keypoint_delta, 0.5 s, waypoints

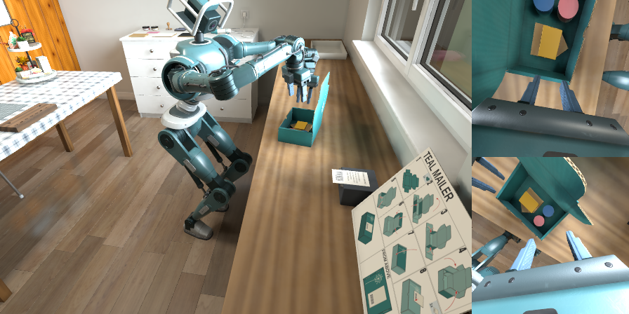R 231 462 1121, 17 97 16, 54 4 -84, 61. L 307 579 1340, -7 99 -15, -91 0 41, 40. Base. Camera 694, -2 56 83, 100 4 0

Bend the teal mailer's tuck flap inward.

R576472437445497490504498558 L500500500500500500500500500 B500500500
